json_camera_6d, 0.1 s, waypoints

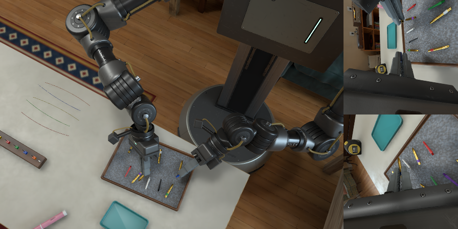R -82 170 979, 2 89 46, -51 -39 77, 6. L 34 172 955, -73 63 29, 40 5 91, 4. Camera 1033, 5 -44 -90
{"right": {"position": [-0.082, 0.170, 0.979], "rotation": [-0.859, 0.252, -0.445, -0.511, -0.391, 0.765], "gripper": 0.006}, "left": {"position": [0.034, 0.172, 0.955], "rotation": [-0.559, -0.779, 0.284, 0.401, 0.045, 0.915], "gripper": 0.004}}

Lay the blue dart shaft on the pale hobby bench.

{"right": {"position": [-0.109, 0.168, 0.986], "rotation": [-0.726, 0.302, -0.617, -0.687, -0.353, 0.636], "gripper": 0.000}, "left": {"position": [0.040, 0.176, 0.956], "rotation": [-0.383, -0.711, 0.590, 0.579, 0.313, 0.753], "gripper": 0.000}}
